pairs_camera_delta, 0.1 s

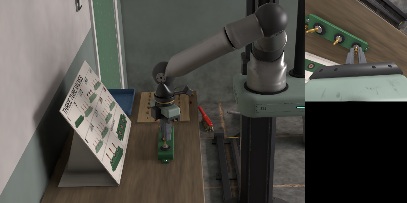R 44 114 1695, 4 91 42, 50 34 -79, 11. Base. Camera 893, -6 -90 -42

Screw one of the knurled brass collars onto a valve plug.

position x=+0 y=+0 z=+0 grip=+15 | base forward=+0 left=+0 turn_left=+0.0
